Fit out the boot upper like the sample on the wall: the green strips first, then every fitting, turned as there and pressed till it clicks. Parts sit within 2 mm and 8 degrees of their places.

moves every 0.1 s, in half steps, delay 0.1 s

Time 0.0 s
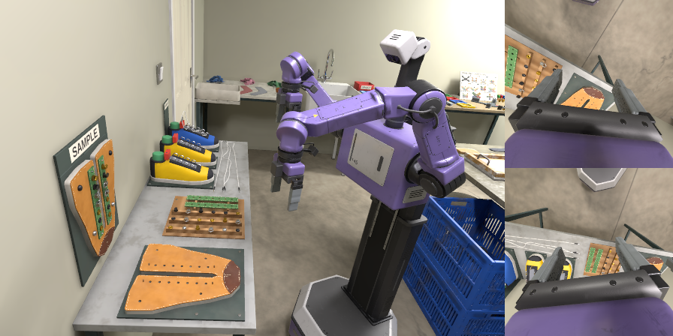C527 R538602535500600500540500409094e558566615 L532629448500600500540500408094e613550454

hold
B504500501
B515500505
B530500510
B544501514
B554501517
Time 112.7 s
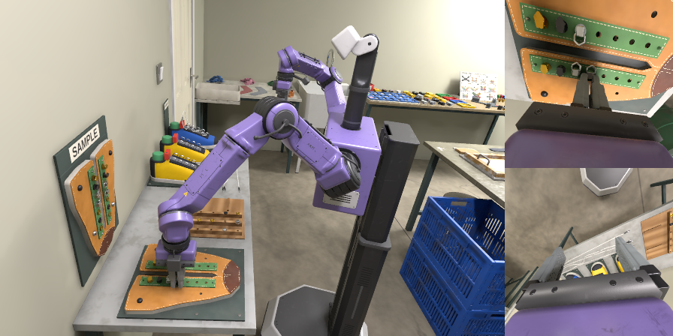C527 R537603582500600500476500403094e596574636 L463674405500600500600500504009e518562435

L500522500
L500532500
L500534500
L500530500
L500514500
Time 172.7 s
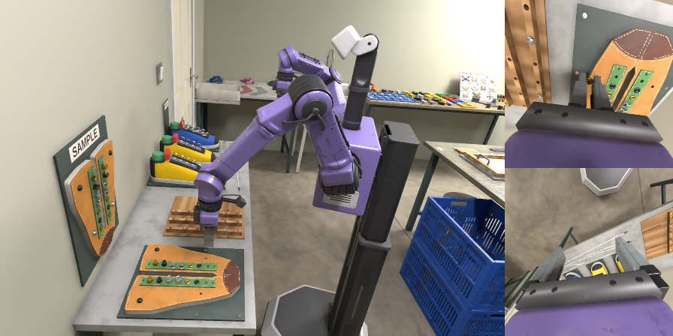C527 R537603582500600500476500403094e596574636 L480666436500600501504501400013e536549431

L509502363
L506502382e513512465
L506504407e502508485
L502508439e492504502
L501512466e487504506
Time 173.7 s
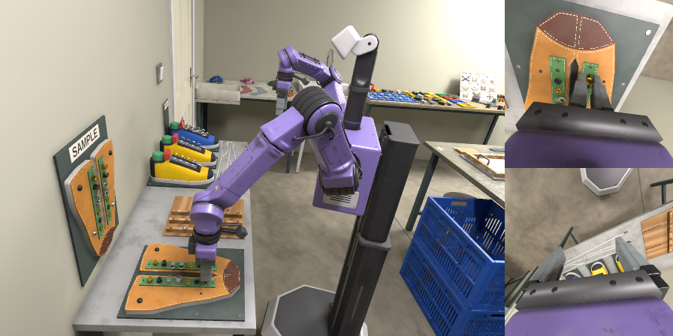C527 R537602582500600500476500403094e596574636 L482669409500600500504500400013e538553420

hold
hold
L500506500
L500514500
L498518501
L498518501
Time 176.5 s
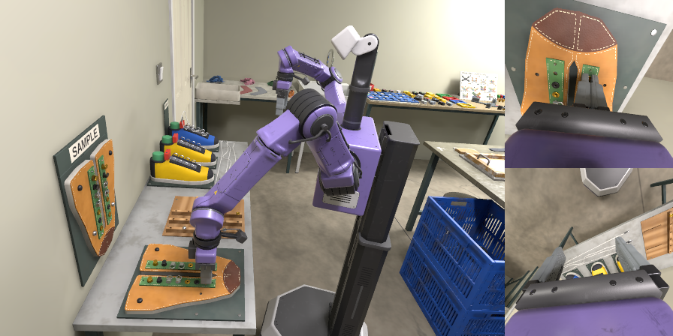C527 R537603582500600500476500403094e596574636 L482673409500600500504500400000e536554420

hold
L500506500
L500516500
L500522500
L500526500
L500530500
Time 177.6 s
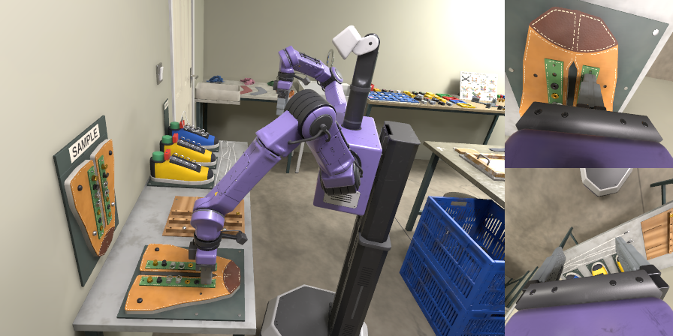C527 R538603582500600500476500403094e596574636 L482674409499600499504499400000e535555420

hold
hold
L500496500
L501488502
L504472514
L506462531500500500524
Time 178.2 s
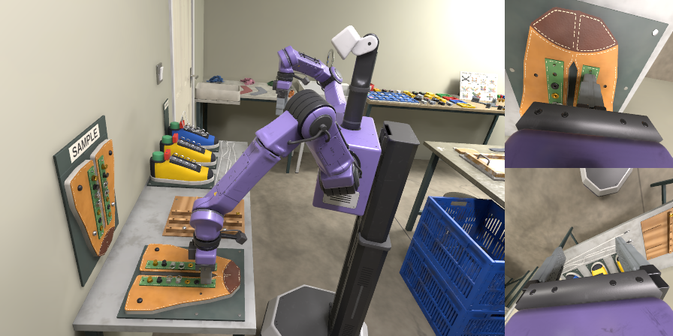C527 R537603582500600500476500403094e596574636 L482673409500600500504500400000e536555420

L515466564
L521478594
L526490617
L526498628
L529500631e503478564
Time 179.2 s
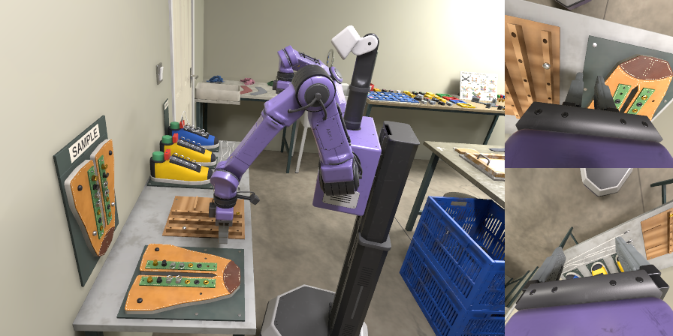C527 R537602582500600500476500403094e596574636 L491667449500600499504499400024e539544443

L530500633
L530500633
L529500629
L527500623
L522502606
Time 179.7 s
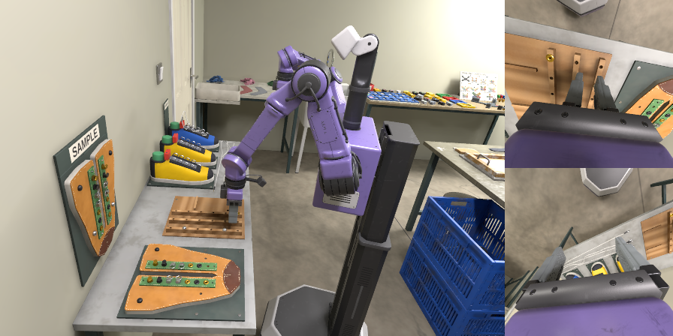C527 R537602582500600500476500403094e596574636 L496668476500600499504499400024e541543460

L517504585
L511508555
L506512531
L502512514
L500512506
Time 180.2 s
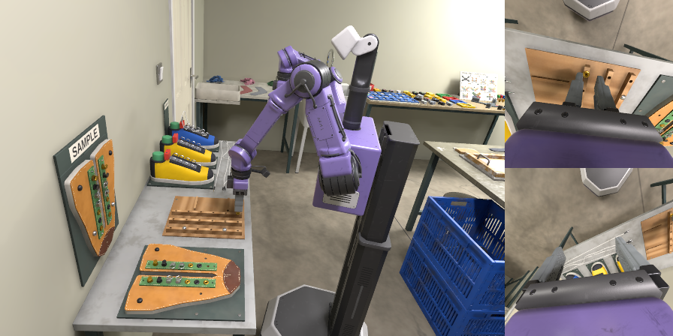C527 R537603582500600500476500403094e596574636 L500669493500600499504499400024e542545469

hold
L500504500
hold
hold
L500506500
L501514502
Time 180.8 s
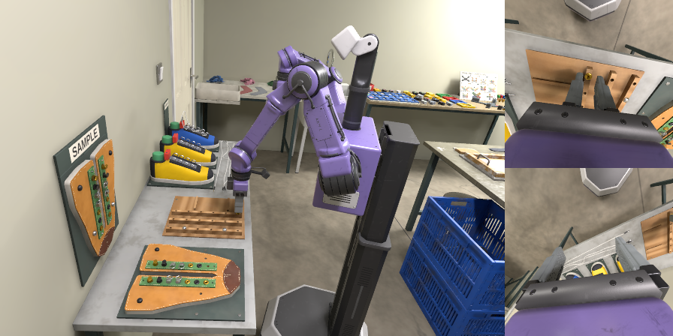C527 R537603582500600500476500403094e596574636 L500670493500600500504500400024e540546470

L501520502
L501522502
L500520500
L500516500
hold
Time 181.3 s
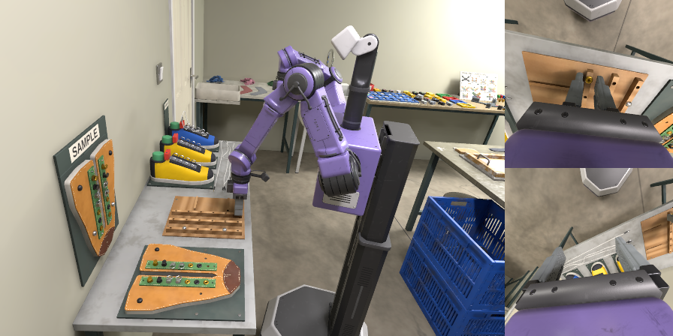C527 R537603582500600500476500403094e596574636 L500674494500600500504500400024e538547472

hold
hold
L500500500500500500476
hold
hold
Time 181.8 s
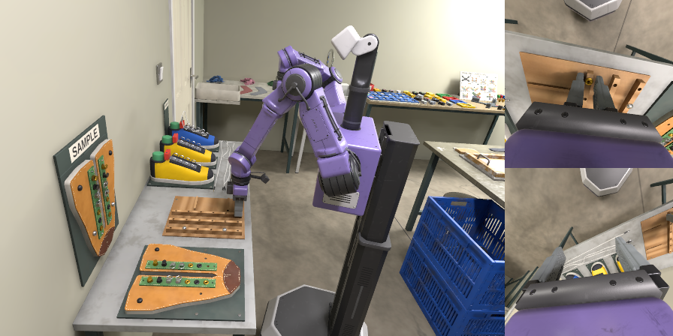C527 R537603582500600500476500403094e596574636 L500675494500600500504500400014e537548472

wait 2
L500494500
L500486500
L500472500
L501460496
L497456480
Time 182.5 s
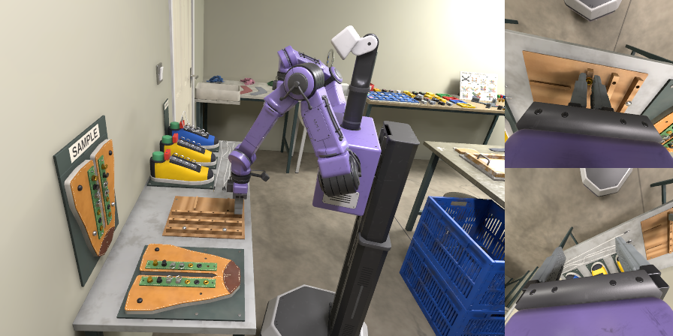C527 R537603582500600500476500403094e596574636 L500672494500600500504500400013e539547471

L490462457
L479474421
L468488390
L464496369
L462500359
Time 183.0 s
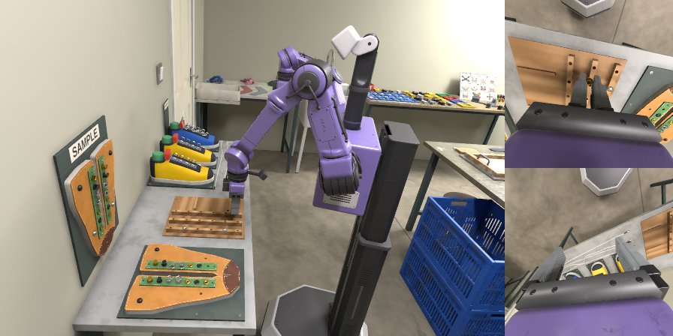C527 R537603582500600500476500403094e596574636 L496666480500600500504500400013e542543462

L461500357
L461500355
L461500355
L463500355
L462500359
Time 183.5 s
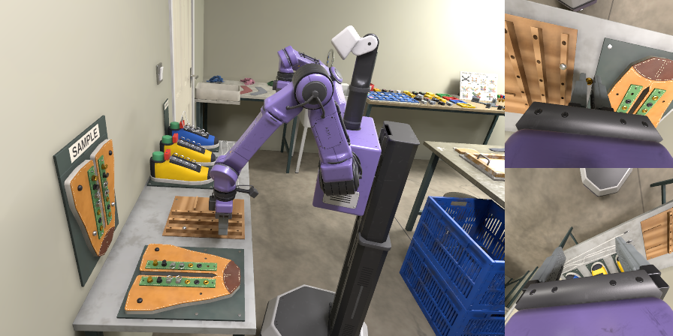C527 R537603582500600500476500403094e596574636 L488666451500600501504501400013e539544445

L463502365e494522423
L471504384e494522433
L477506409e494520448
L484510440e492516471
L491512467e488512487
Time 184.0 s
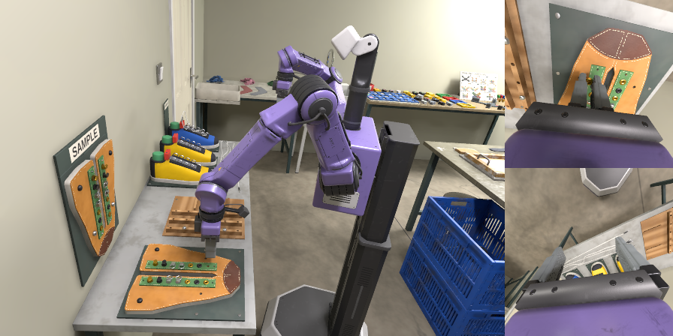C527 R537602582500600500476500403094e596574636 L482667427500600501504501400013e538548430

L494514487
L497512495
hold
hold
L500502500
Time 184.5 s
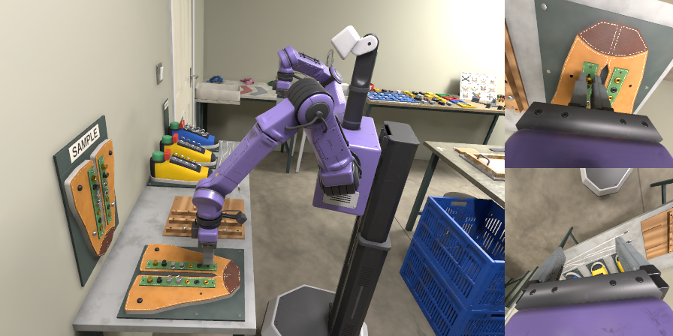C527 R537603582500600500476500403094e596574636 L481669424500600500504500400013e536550428

hold
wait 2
L502506499
L502514499
L502518499
L500520500
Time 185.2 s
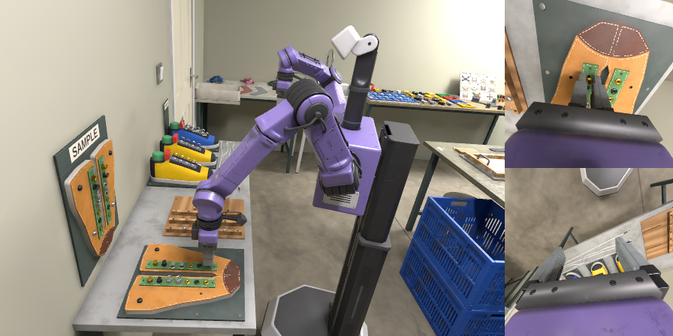C527 R537603582500600500476500403094e596574636 L482671424500600500504500400013e535551428

L498516501
L500516500
L500512500
L501510502
hold
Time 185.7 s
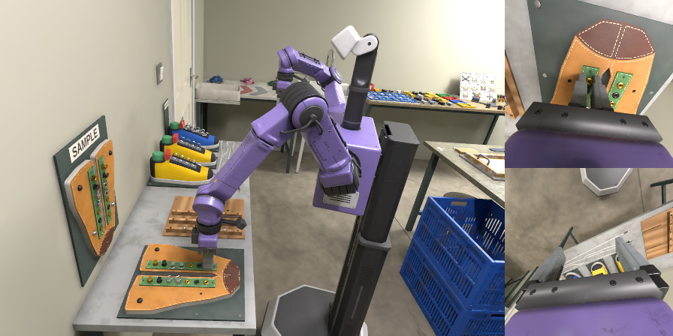C527 R537603582500600500476500403094e596574636 L481674424500600500504500400013e533552428

L500502500
hold
hold
L500502500500500500510
L500502500500500500506
hold
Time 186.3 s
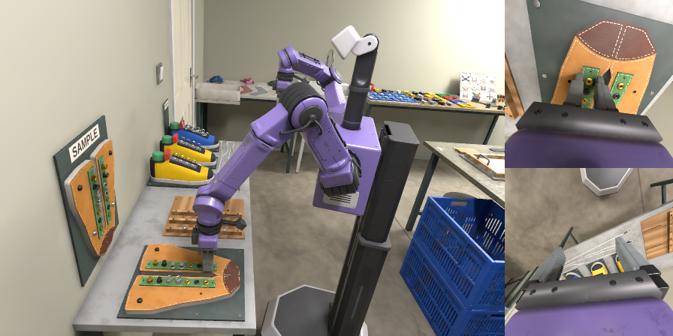C527 R537603582500600500476500403094e596574636 L481674424500600500504500400022e533553428

hold
L500496500
L500488500
L500486500
hold
hold
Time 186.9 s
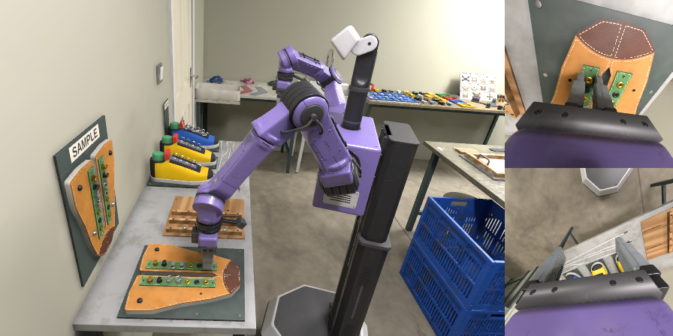C527 R537603582500600500476500403094e596574636 L481673424500600500504500400019e533552428

hold
L500500500500500500481
hold
hold
hold
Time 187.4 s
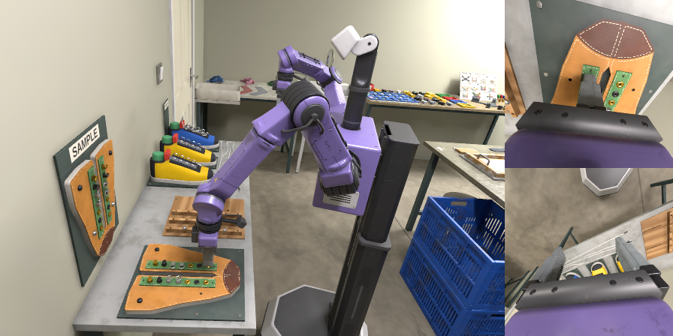C527 R537603582500600500476500403094e596574636 L481673424500600500504500400000e534552428

hold
L500510500
L500520500
L500526500
L500528500
hold
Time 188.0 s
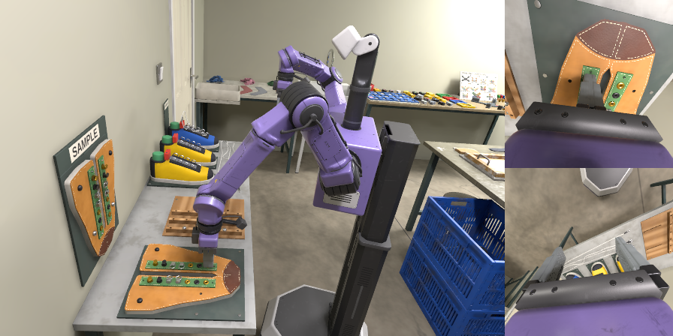C527 R538602582500600500476500403094e596574636 L482674424499600499504500400000e533552428

hold
L500516500
L500506500
L500504500
hold
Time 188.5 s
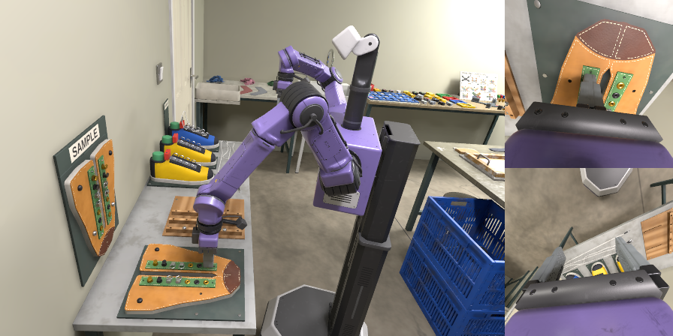C527 R538603582500600500476500403094e596574636 L482674424500600499504499400000e533552428

L500504500
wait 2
L500496500
L501486502
L502472514
L506462531500500500523
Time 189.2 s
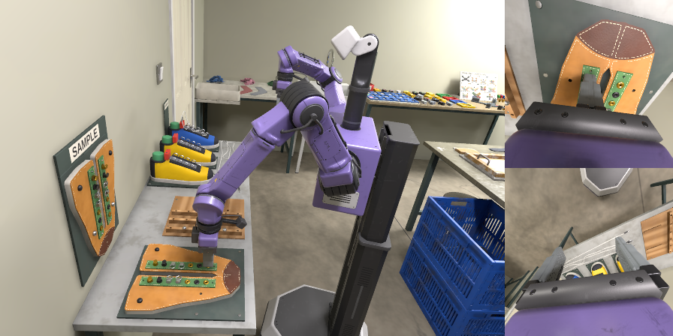C527 R537603582500600500476500403094e596574636 L481673424500600500504500400000e533552428

L514468567
L519478601
L524492626
L526498636
L529500637
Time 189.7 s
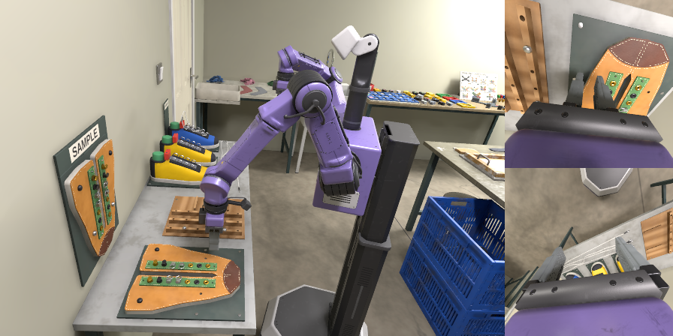C527 R537602582500600500476500403094e596574636 L484668442500600499504499400023e537547437

L527500631
L524502612
L518504588
L511510557
L506512531
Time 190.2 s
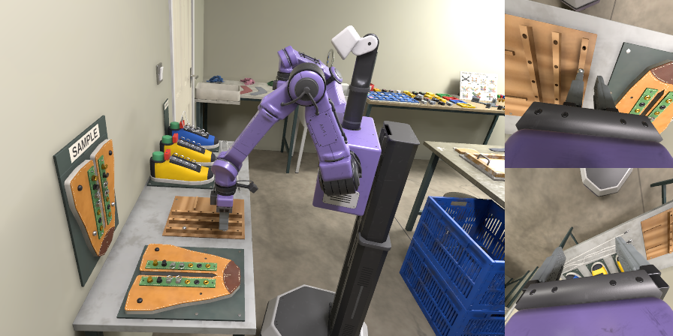C527 R537603582500600500476500403094e596574636 L489668465500600499504499400023e537545453

L504514514
L501512504
hold
L498504501
hold
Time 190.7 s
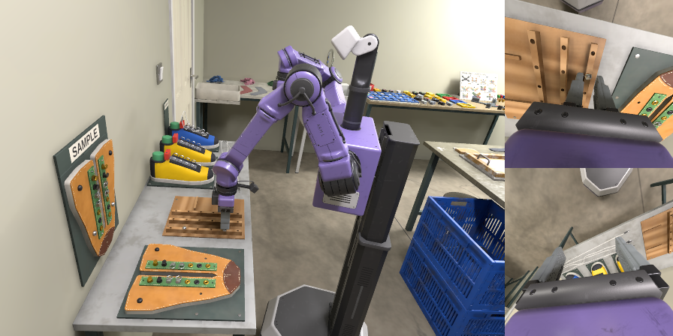C527 R537602582500600500476500403094e596574636 L490670468500600500504500400023e536546455

hold
hold
L500506500
L501514502
L501520502
L500522500
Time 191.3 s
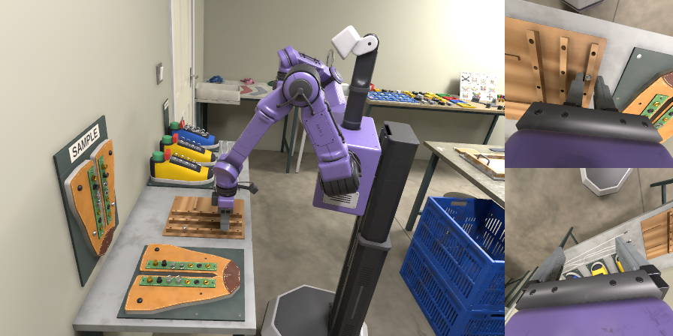C527 R537602582500600500476500403094e596574636 L490672468500600500504500400023e535546455

L500518500
L500514500
L500508500
hold
L500502500
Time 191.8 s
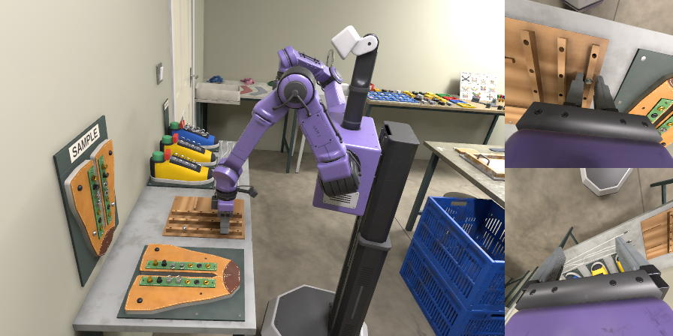C527 R537603582500600500476500403094e596574636 L490675468500600500504500400023e532548456

hold
L500500500500500500477
L500500500
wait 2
L500498500
L500492500
L500480500
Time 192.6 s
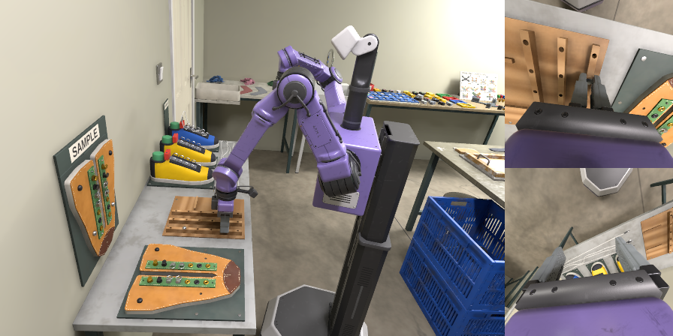C527 R537603582500600500476500403094e596574636 L490675468500600500504500400012e532548456

L500464500e526484481
L499456490e532482473
L498458471e532482464
L492468440e523488456
L487482406e515496442
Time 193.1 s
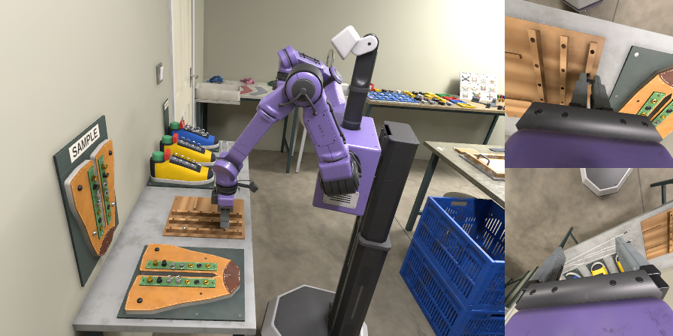C527 R537603582500600500476500403094e596574636 L489668467500600500504500400012e537545453

L482492381e508502431
L480498365e505508426
L479500361e503512427
L480500358
L480500358
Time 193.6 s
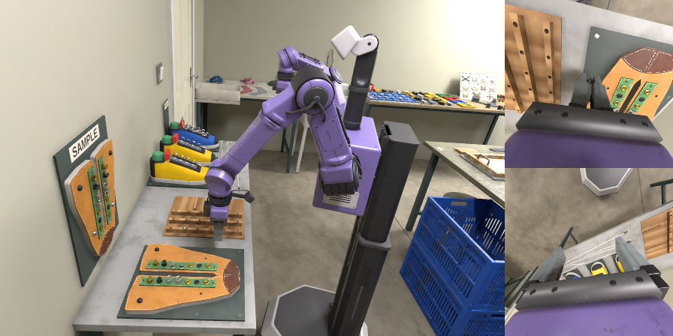C527 R537602582500600500476500403094e596574636 L486666444500600501504501400012e539546438

L480500358
L480500358
L481502362e499528442
L483502376e490524463
L487504398e483520482
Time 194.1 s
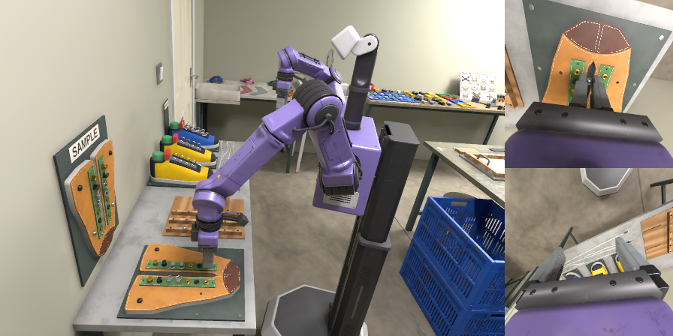C527 R537603582500600500476500403094e596574636 L482666415500600501504501400012e540551423

L489508428e479516493
L492514456e482514495
L496516478e484512494
L498516492
L499512498
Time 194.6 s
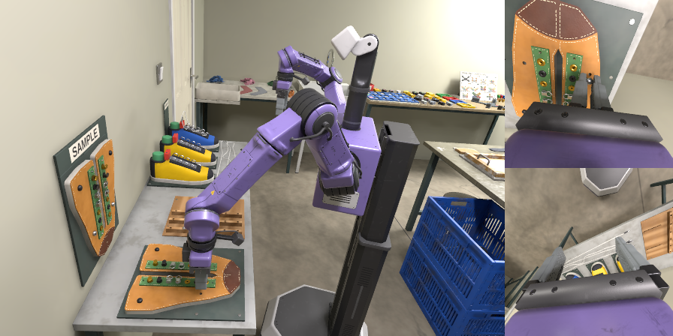C527 R537603582500600500476500403094e596574636 L480668400500600500504500400012e536554420

L500508500
L500504500
hold
hold
hold
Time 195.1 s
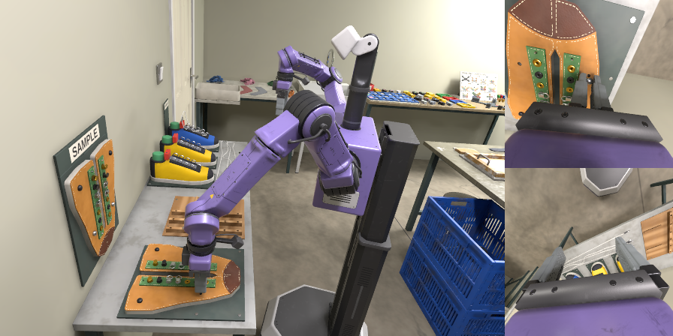C527 R537603582500600500476500403094e596574636 L480670400500600500504500400012e535555420

L500508500
L498514501
L498518501
L498518501
L500518500
L500516500
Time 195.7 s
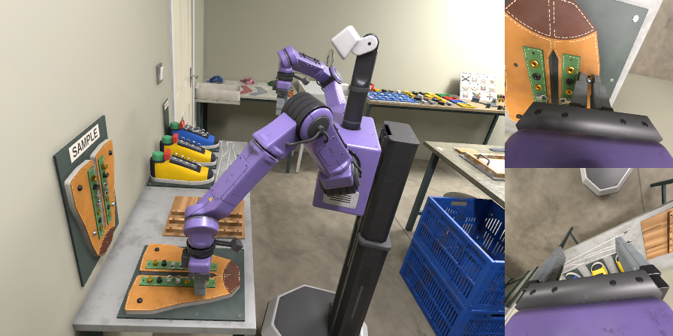C527 R537603582500600500476500403094e596574636 L480672400500600500504500400012e534556419

L501512502
L500512500
hold
hold
L500502500
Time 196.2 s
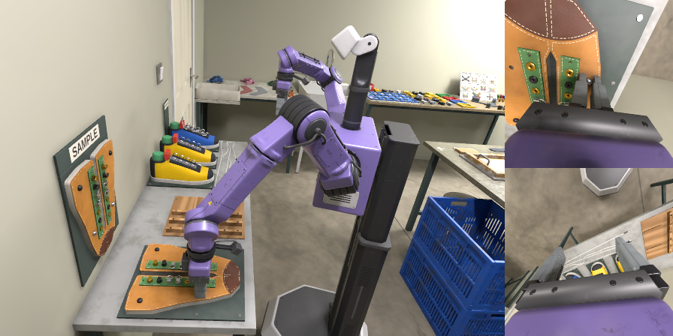C527 R537603582500600500476500403094e596574636 L480675400500600500504500400012e533557419

hold
hold
L500502500500500500510
L500502500500500500506
hold
hold
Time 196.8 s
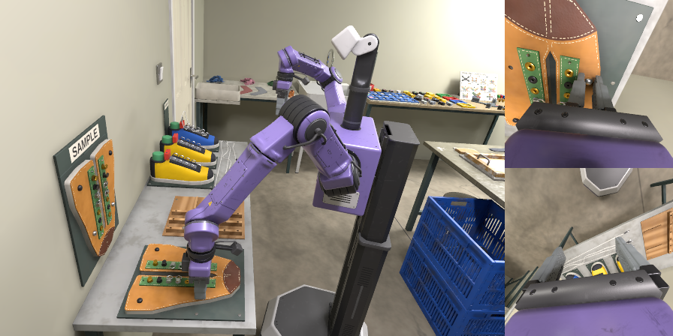C527 R537603582500600500476500403094e596574636 L480675400500600500504500400018e532557419

L500494500
L500484500
L500480500
L502484499
L502492501
hold
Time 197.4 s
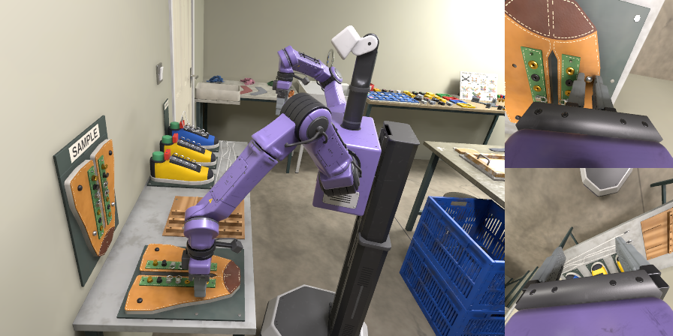C527 R537602582500600500476500403094e596574636 L480673400500600500504500400018e534556419

hold
hold
L500500500500500500482
hold
hold
hold
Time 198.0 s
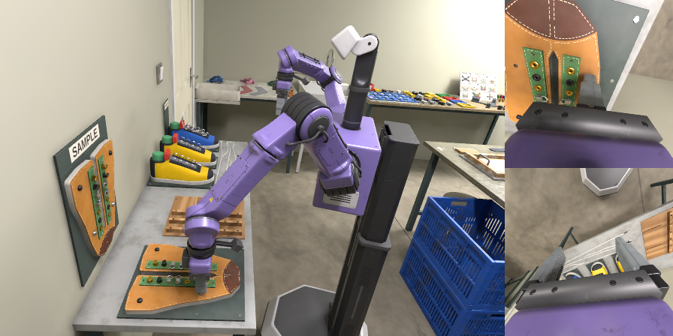C527 R537603582500600500476500403094e596574636 L480672400500600500504500400000e534556420

L500506500
L500516500
L500524500
L500526500
L500530500
hold
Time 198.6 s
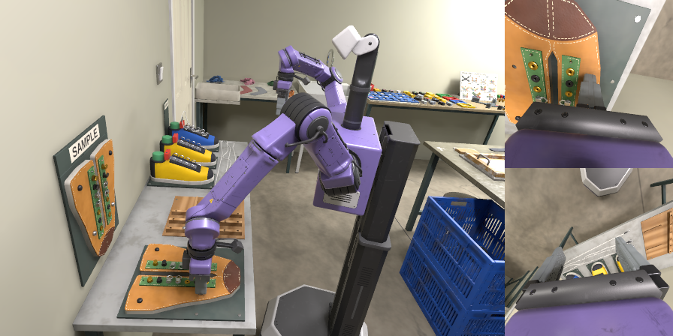C527 R538602583500600500476500403094e596574636 L480674400499600499504499400000e533557419

L500522500
L500510500
L500504500
hold
L500504500502500499500
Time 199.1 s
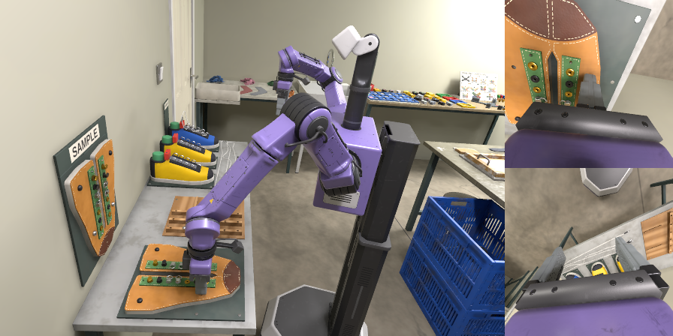C527 R537603582500600500476500403094e596574636 L480674400500600499504499400000e533557419

hold
hold
L500496500
L499488502
L495474514
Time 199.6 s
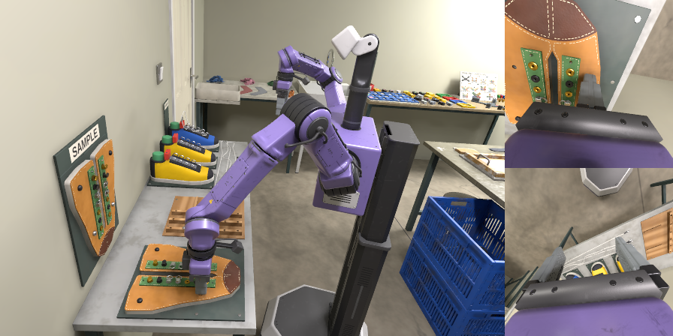C527 R537602582500600500476500403094e596574636 L480674400500600500504500400000e533557419

L490462532500500500523
L477466566
L465478599
L455492624
L452498637
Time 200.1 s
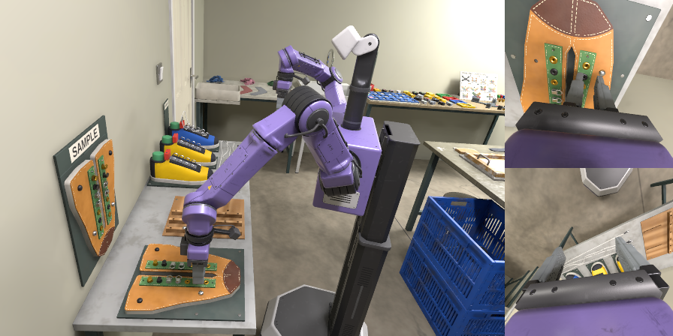C527 R537602582500600500476500403094e596574636 L477668409500600500504500400023e534553425

L451500642
L451500642
L451500642
L451500642
L451500640
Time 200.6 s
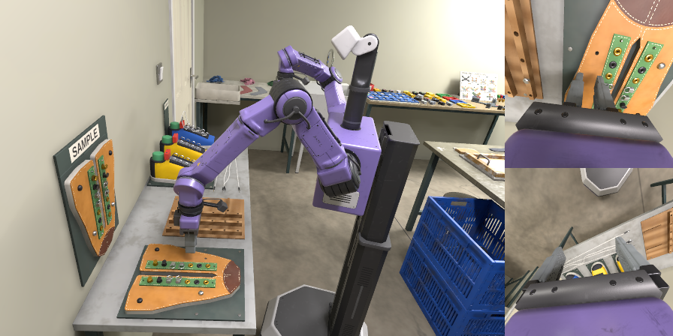C527 R537602582500600500476500403094e596574636 L466668437500600499504499400023e526553441

L453500631
L462502612
L470504587
L480508557
L487512530
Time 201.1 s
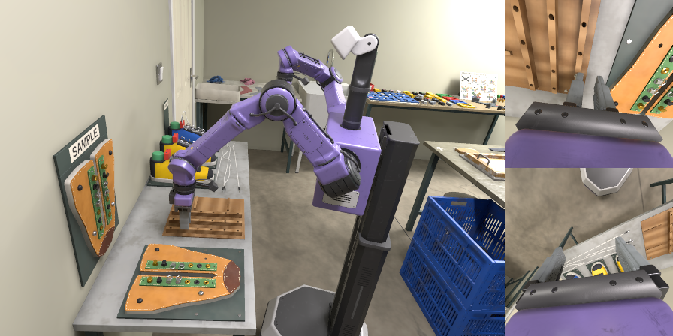C527 R537603582500600500476500403094e596574636 L458668463500600500504500400023e520557455

L495512512
L499512502
hold
L500504500
hold
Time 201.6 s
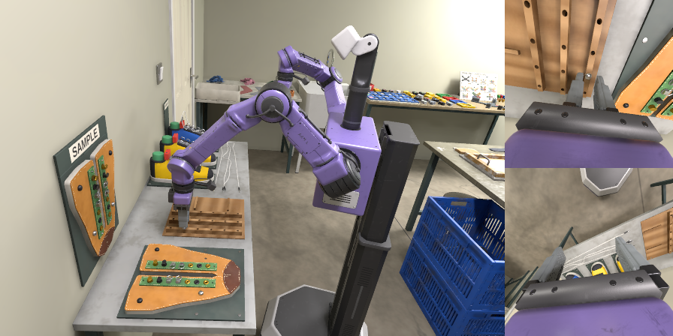C527 R537603582500600500476500403094e596574636 L456670466500600500504500400023e518559458

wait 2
L500506500
L502514501
L502520501
L502522501
L501520502
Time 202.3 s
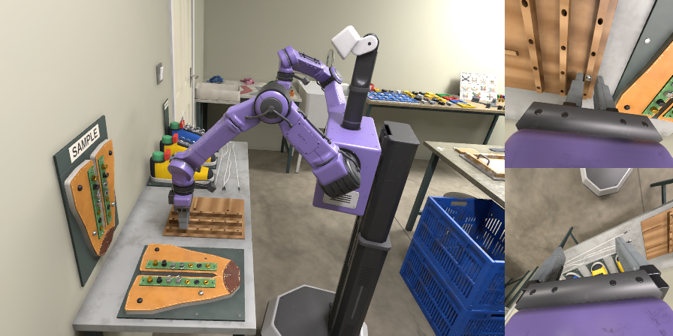C527 R537603582500600500476500403094e596574636 L456672467500600500504500400023e517560458

L498514501
L500508500
hold
hold
L500502500
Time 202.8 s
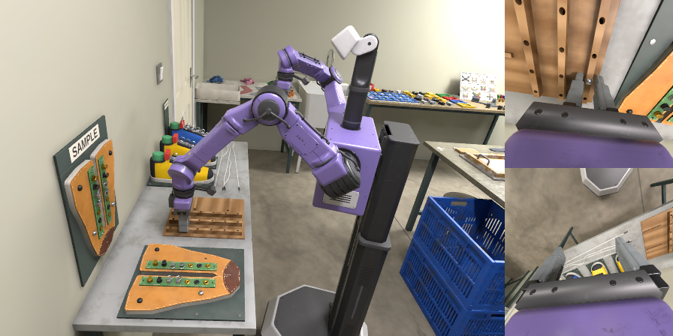C527 R537603582500600500476500403094e596574636 L456675467500600500504500400023e516562458

L500502500500500500477
hold
L500500500
hold
L500496500
L500490500
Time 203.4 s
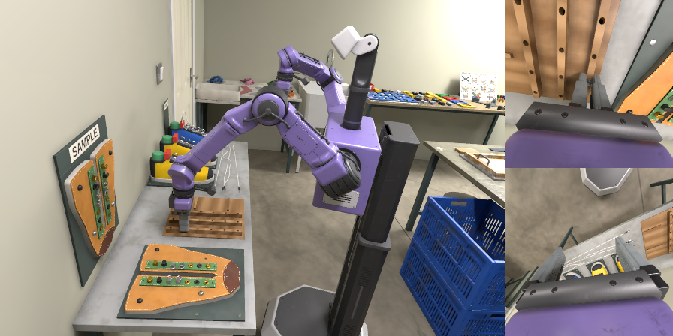C527 R537603582500600500476500403094e596574636 L456675467500600500504500400012e516562458

L500478500
L500466500
L506458492
L515458479
L531466454
